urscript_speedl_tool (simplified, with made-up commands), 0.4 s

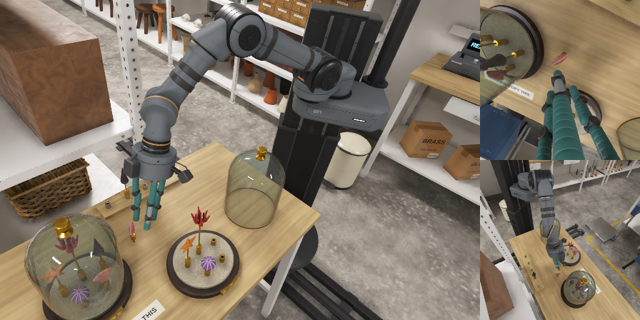R -167 647 491, -12 95 -29, -36 23 90, 35. Base. Camera 759, 8 65 76, 99 -12 0

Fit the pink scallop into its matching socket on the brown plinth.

speedl(in_tool([0.053, 0.029, 0.023, -0.48, -0.21, -0.79]), a=5)
rq_move(186)
set_base([0.000, 0.000, 0.000])
